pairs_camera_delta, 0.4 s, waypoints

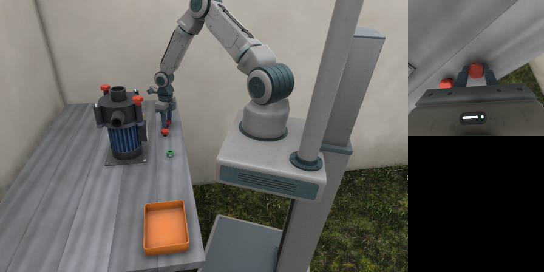R -179 -64 1284, -2 85 52, 41 -47 78, 36. Base. Camera 1401, 2 -85 -52

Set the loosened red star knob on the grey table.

position x=+0 y=+0 z=+0 rotation rx=-0.1 ry=-0.1 rz=-0.1 grip=+18 | base forward=+0 left=+0 turn_left=+0.0
